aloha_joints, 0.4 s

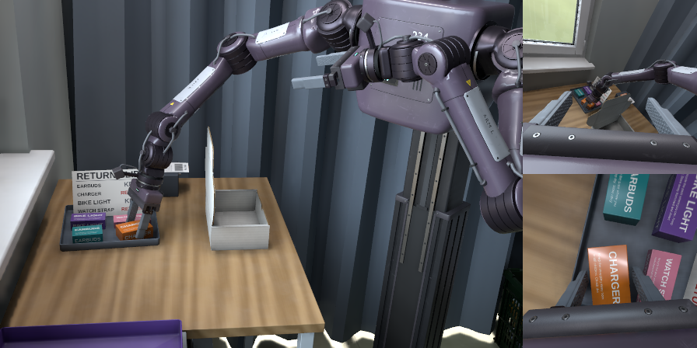R joints 37 66 -71 66 -35 -7 -85, 477 -528 28, 31 -6 -95, -22 -98 0, 65. L joints 36 23 -29 144 -69 -22 -79, 319 -102 518, 23 -94 -27, -93 -29 22, 110. Torso joints 856. Base. Camera 1247 676 792, -66 -64 -39, -71 70 6
[0.637, 0.410, -0.504, 2.521, -1.196, -0.392, -1.377, 1.00, 0.643, 1.157, -1.248, 1.156, -0.613, -0.124, -1.480, 0.59, 0.856, 0.000, 0.000, 0.000]

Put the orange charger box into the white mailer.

[0.637, 0.409, -0.504, 2.520, -1.196, -0.391, -1.378, 1.00, 0.649, 1.150, -1.249, 1.148, -0.622, -0.130, -1.483, 0.57, 0.856, 0.000, 0.000, 0.000]
